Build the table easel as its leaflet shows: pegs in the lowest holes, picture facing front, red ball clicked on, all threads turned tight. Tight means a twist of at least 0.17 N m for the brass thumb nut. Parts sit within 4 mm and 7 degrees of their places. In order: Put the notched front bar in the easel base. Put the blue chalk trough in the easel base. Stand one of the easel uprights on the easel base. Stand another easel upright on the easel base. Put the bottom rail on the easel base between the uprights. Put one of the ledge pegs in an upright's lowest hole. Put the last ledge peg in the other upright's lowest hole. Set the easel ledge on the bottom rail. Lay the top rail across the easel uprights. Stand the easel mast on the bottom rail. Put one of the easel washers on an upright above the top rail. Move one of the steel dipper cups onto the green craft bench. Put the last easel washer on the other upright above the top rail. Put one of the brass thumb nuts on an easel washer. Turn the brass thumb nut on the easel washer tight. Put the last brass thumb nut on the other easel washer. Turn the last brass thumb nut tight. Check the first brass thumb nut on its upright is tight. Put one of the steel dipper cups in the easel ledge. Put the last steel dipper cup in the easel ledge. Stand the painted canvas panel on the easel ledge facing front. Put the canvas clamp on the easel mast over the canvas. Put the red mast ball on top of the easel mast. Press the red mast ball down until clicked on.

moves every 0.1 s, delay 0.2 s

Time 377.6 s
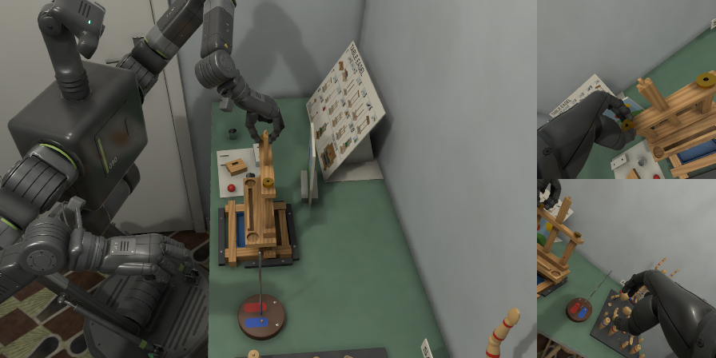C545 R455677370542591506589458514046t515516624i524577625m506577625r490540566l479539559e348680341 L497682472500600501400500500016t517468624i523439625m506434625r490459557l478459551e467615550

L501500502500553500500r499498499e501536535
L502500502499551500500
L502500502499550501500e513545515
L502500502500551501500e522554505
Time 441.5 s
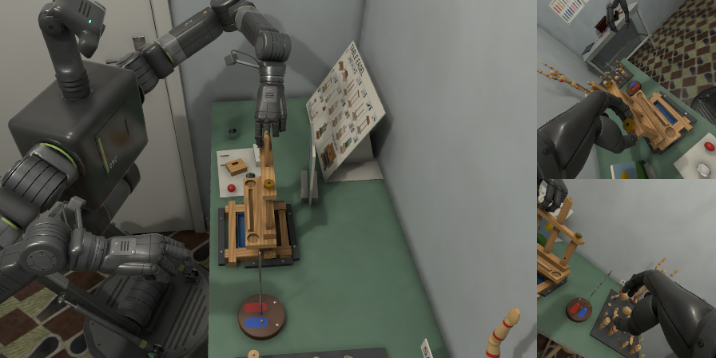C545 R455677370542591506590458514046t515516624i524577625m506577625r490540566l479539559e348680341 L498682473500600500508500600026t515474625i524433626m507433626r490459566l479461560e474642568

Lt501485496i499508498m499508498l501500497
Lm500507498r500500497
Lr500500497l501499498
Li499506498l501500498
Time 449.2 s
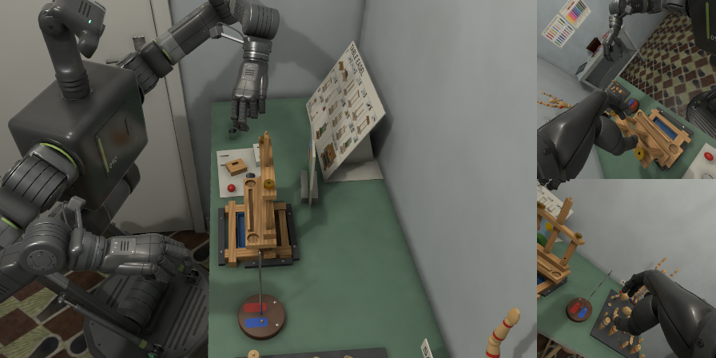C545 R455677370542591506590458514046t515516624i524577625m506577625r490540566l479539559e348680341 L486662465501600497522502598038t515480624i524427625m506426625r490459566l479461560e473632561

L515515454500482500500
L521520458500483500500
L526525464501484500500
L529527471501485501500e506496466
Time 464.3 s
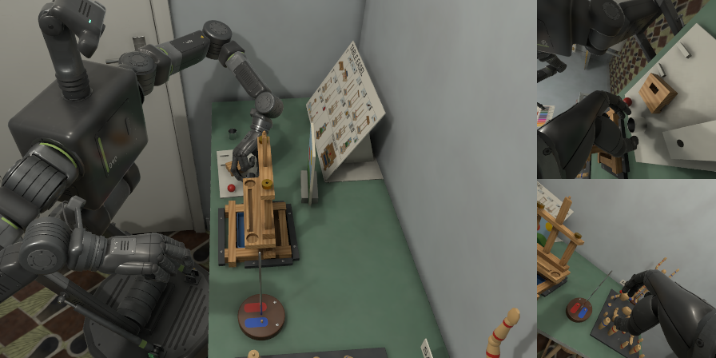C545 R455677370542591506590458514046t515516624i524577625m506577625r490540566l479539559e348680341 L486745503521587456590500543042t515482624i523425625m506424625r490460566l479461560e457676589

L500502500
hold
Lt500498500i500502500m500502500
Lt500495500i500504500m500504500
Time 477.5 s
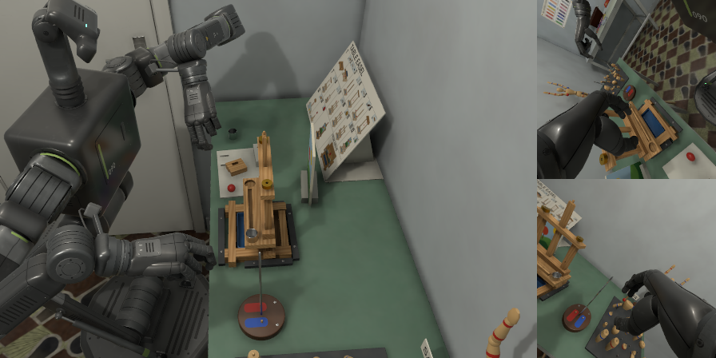C545 R467677370541591512587458526046t515516624i524577625m506577625r490540566l479539559e365681327 L462679469527596507500493600042t515481624i524425626m507424625r490460566l478461559e467651562

B504476546
B503484531
B502493513
hold
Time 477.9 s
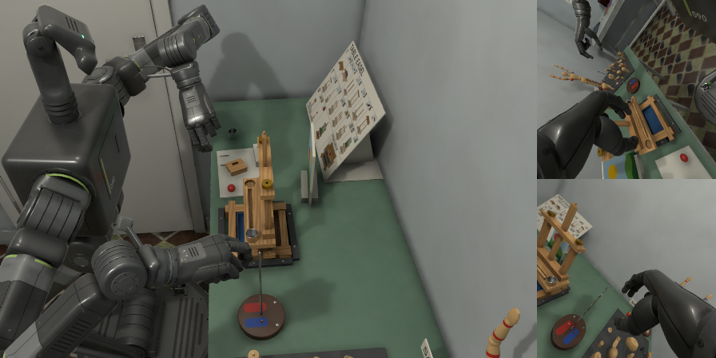C545 R483678372538591519581458541046t515516624i524577625m506577625r490540566l479539559e390680312 L461679468525596512482492598042t515481624i524425626m507424625r490460566l478461559e449651562

hold
hold
hold
hold
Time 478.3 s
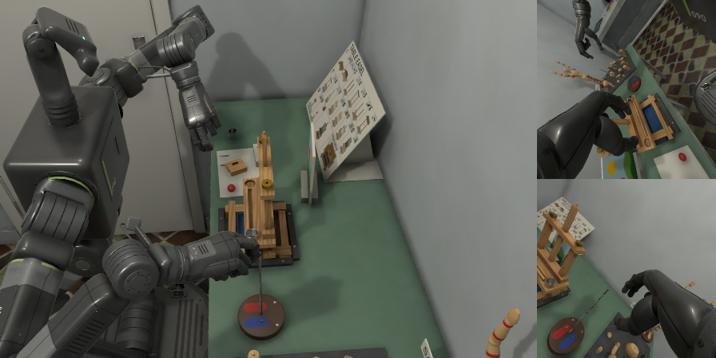C545 R485677373538591519580458543046t515516624i524577625m506577625r490540566l479539559e394680310 L461679469525596512480493598042t515481624i524425626m507424625r490460566l478461559e446651562

hold
hold
hold
L501498517500501500500
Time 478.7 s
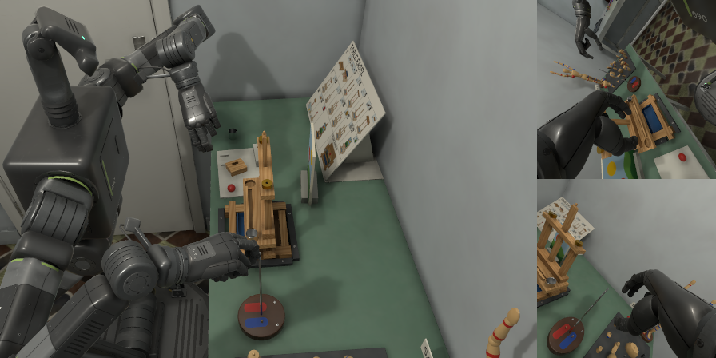C545 R485677372538591520580458542046t515516624i524577625m506577625r490540566l479539559e393680310 L461679468525596513480492598042t515481624i524425626m507424625r490460566l478461559e447651561

L502496532
L502494548499502500500
L502493555499503499500
L502493559499503499500
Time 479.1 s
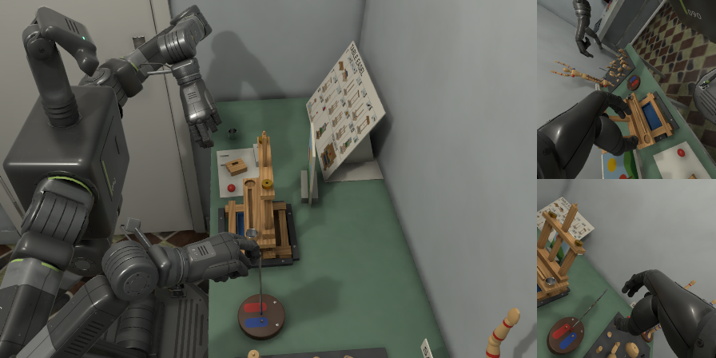C545 R485677372538591520580458542046t515516624i524577625m506577625r490540566l479539559e393680310 L461679473525596513481492598042t515481624i524425626m507424625r490460566l478461559e442653566

L503494560500503499500
L503498558500503499500
L504505558500503499500
L504515555500502498500
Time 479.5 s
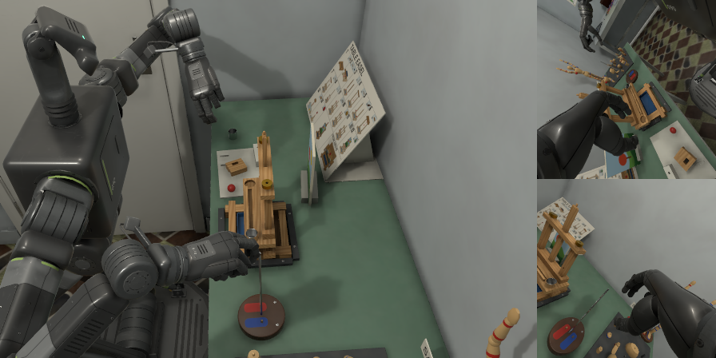C545 R485677373538591520580458543046t515516624i524577625m506577625r490540566l479539559e393680310 L462676495527596510485494599042t515481624i524425626m507424625r490460566l478461559e421660579

L504525552500501497500
L504534546500500496500
L504540541500500496500
L504544537500500495500e455498497
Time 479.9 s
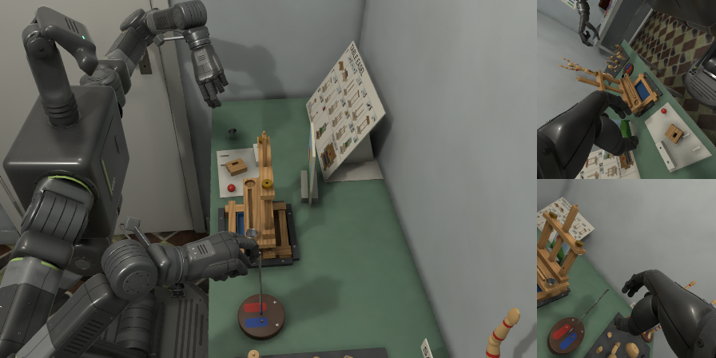C545 R485677373538591520580458542046t515516624i524577625m506577625r490540566l479539559e393680310 L463681517530595508487495599042t515481624i524425626m507424625r490460566l478461559e398664584

L505545535500499495500e462499496
L505546536500499495500
L505545536500499495500
L504545535500499495500
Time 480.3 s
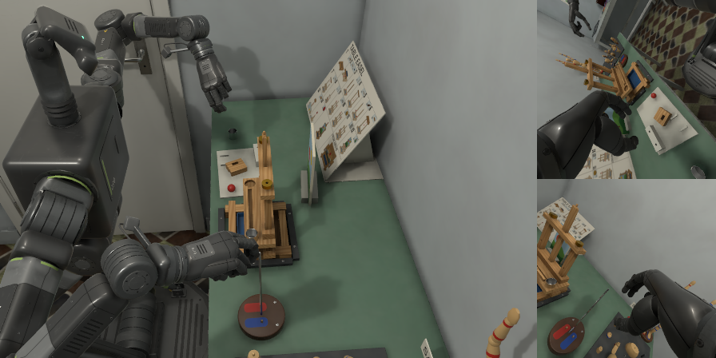C545 R485677373538591520580458542046t515516624i524577625m506577625r490540566l479539559e393680310 L465698532535593508486497599042t515481624i524425626m507424625r490460566l478461559e379664583

L504546535500499495500
L504545535500499495500
L504545535500499495500
L504544533500500495500
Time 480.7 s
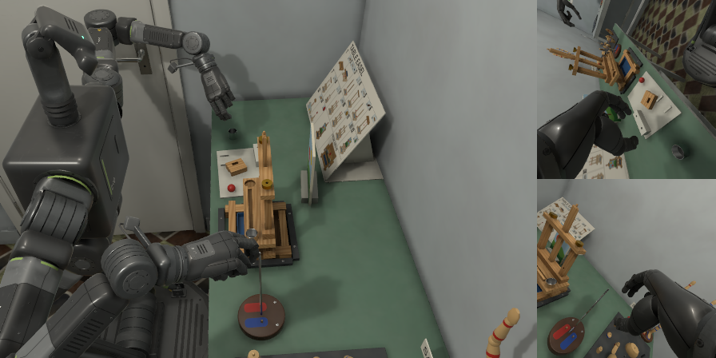C545 R485677373538591519580458543046t515516624i524577625m506577625r490540566l479539559e393680310 L466716546541591508485499599042t515481624i524425626m507424625r490460566l478461559e372663582

L504543530500500496500
L503538520
L502532510
L501519503
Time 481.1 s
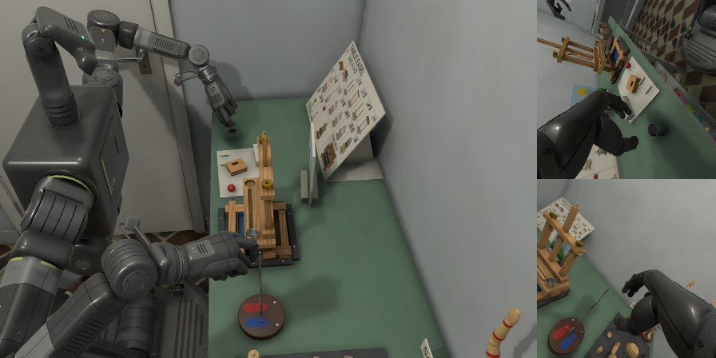C545 R485677373538591519580458543046t515516624i524577625m506577625r490540566l479539559e393680310 L468733559547588507484500599042t515481624i524425626m507424625r490460566l478461559e373664582

hold
hold
hold
hold
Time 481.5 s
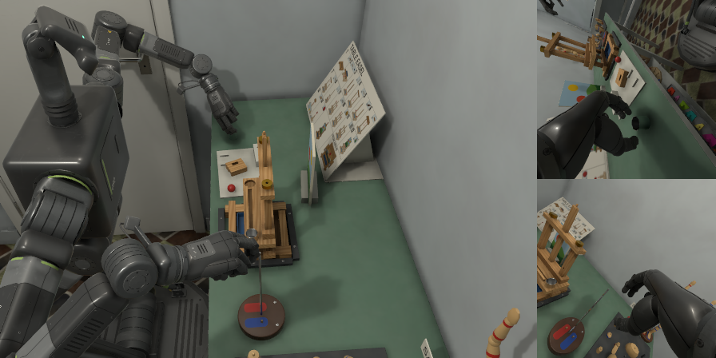C545 R485677373538591519580458543046t515516624i524577625m506577625r490540566l479539559e393680310 L468742562547588508484500599042t515481624i524425626m507424625r490460566l478461559e376665583

hold
L503499498
hold
hold
hold
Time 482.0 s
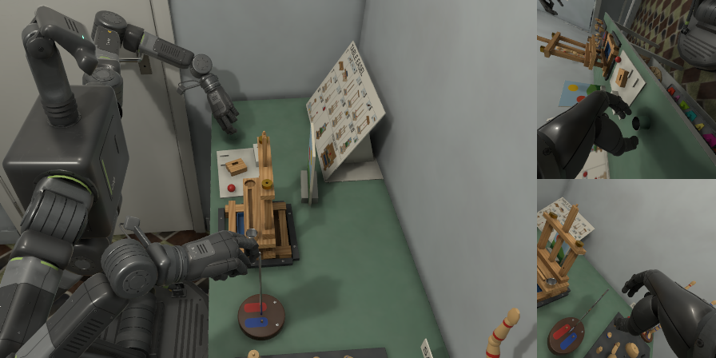C545 R485677373538591519580458542046t515516624i524577625m506577625r490540566l479539559e393680310 L468742562547588508484500599042t515481624i524425626m507424625r490460566l478461559e376665583

L502506498500499499500
L503513496
L503517497
L502514499
L501509500
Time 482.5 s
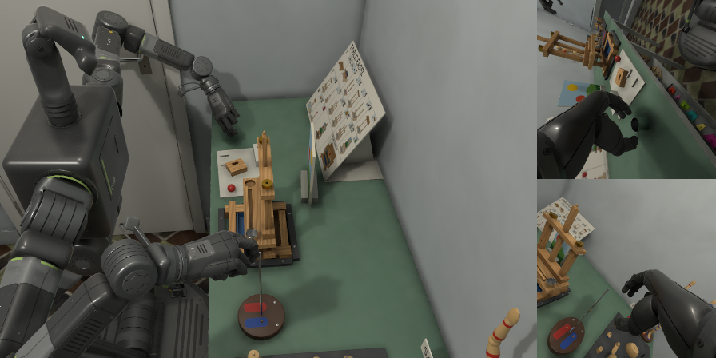C545 R484677373538591519580458543046t515516624i524577625m506577625r490540566l479539559e393680310 L469744561548587508483500599042t515482624i524425626m507424625r490460566l478461559e377665583

hold
hold
Lt500497500i500504500m500503500
Lt500494500i500506500m500505500
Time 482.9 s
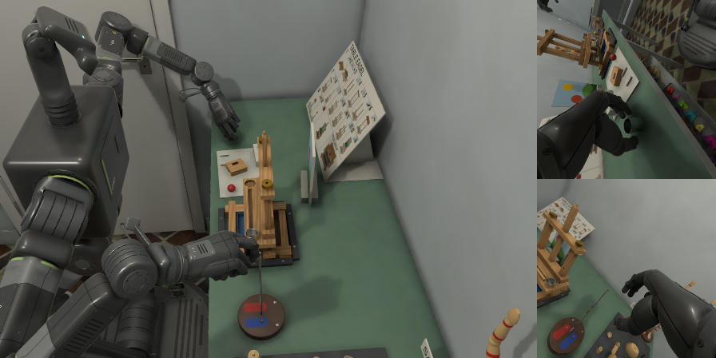C545 R485677373538591519580458543046t515516624i524577625m506577625r490540566l479539559e393680310 L469748561548587508483500599042t515481624i524425626m507424625r490460566l478461559e379666583

Li500506500m500505500
Lt500495500i500506500m500505500
Lt500496500i500506500m500505500
Lt500496500i500506500m500505500
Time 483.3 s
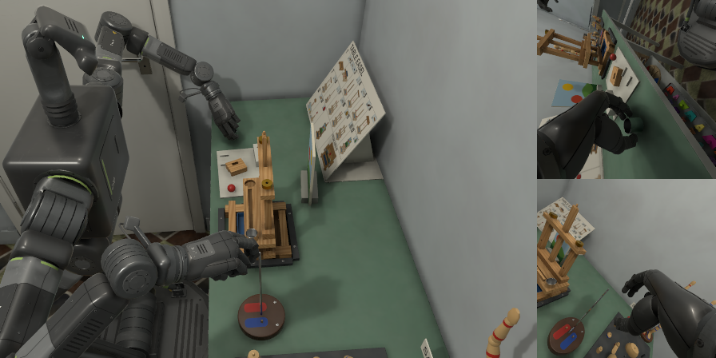C545 R485677373538591519580458543046t515516624i524577625m506577625r490540566l479539559e393680310 L469748561548587508483500599032t515477624i524431626m507429625r490460566l478461559e379666583

Lt500501500i499501500m500505500
Li499500499m500505500
Lm500505500
Lm500505500
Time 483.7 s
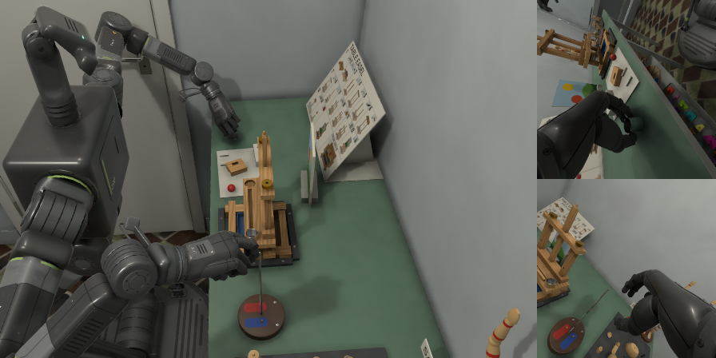C545 R485677373538591519580458542046t515516624i524577625m506577625r490540566l479539559e393680310 L469748561548587508483500599026t514476625i524434626m507435625r490460566l478461559e379666583

Lt501494499i500502500m500501499
Lt501489498i500504499m499502498r500500498l500500498
L501499500t501489498i500504499r500500497l501500497
L501495500i499505499m500504498r500500497
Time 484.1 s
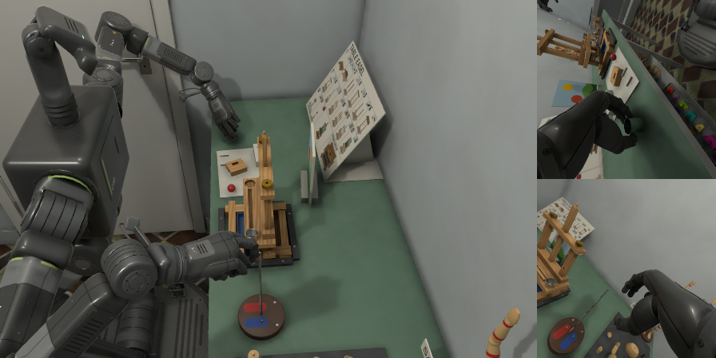C545 R485677373538591519580458542046t515516624i524577625m506577625r490540566l479539559e393680310 L469748561548587508483500599025t515477625i523434625m507439626r490460566l478461559e379666583

L501489499t501490498i499506499m500505499r500500497l501499498
L501482499t501488497i499507498m500506498r500500497l500500498
L500477499m500505498r500500497l500500498
L501474500r500500497l500500498
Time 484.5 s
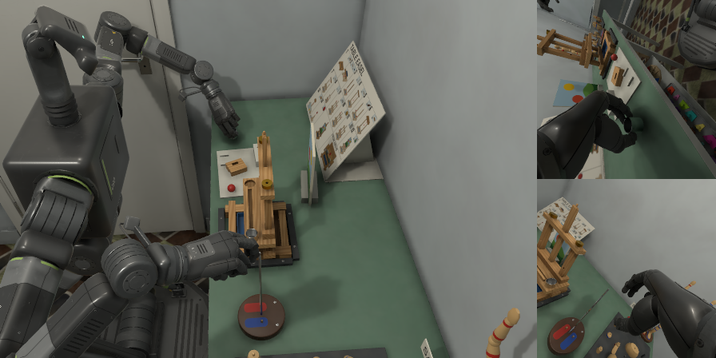C545 R485677373538591519580458543046t515516624i524577625m506577625r490540566l479539559e393680310 L469746561548587508483500599023t515474624i524434626m506438625r490460563l479460556e378665583

L501475500t500488497r500500497l500499498e490500498
L501484500
Lr500499498l500499498
hold
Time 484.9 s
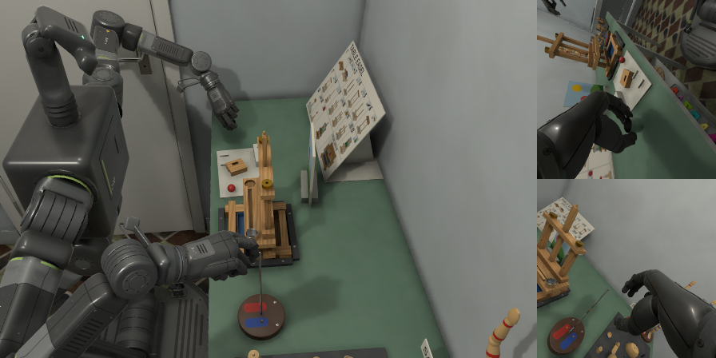C545 R485677373538591519580458543046t515516624i524577625m506577625r490540566l479539559e393680310 L469737561548587508483500599022t515474624i524435625m507439625r490460559l479460554e374664583

hold
Lr499499499l500499499
L501499500
L502497493500502500500
L505494480501505499500r500499499
L508491465501509498500
